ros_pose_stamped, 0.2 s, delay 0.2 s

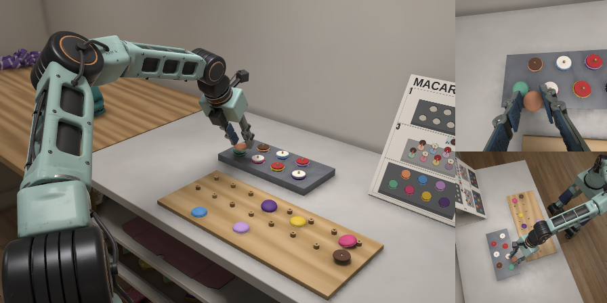R 773 147 885, 54 -2 -84, -3 -100 1, 35. Camera -259 -383 1421, 78 43 -44, 47 -88 -3
pose: {position: {x: 0.7735, y: 0.1466, z: 0.8852}, orientation: {x: 0.960, y: -0.014, z: 0.280, w: 0.007}}
gripper: {position: 0.0347}

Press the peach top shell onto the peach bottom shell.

pose: {position: {x: 0.8563, y: 0.1226, z: 0.8795}, orientation: {x: 0.957, y: -0.028, z: 0.287, w: 0.008}}
gripper: {position: 0.0330}
